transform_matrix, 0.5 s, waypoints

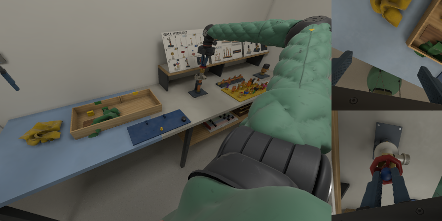R 634 -915 1051, 0 0 -100, -99 -13 0, 17. L 858 158 1146, 0 0 -100, 0 -100 0, 110. Head -42 41. Camera 124 -62 1409, 56 -50 -66, -67 -74 0
right matrix: 0.130 -0.991 -0.002 0.634 -0.991 -0.130 -0.004 -0.915 0.004 0.003 -1.000 1.051; gripper: 0.017
left matrix: 1.000 0.000 -0.002 0.858 0.000 -1.000 0.003 0.158 -0.002 -0.003 -1.000 1.146; gripper: 0.110
head: -0.734 0.714

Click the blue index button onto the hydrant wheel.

right matrix: 0.131 -0.991 -0.003 0.635 -0.991 -0.131 -0.003 -0.914 0.002 0.003 -1.000 1.052; gripper: 0.030
left matrix: 1.000 0.000 -0.001 0.857 0.000 -1.000 0.003 0.158 -0.001 -0.003 -1.000 1.147
